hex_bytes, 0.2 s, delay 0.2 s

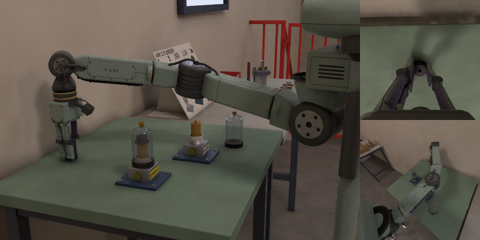R -320 405 1128, 0 100 0, 38 0 92, 25. Base. Camera 434, -1 28 96, 100 2 0

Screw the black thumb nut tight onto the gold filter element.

6628986EB7FC7F26FFDAE800800800
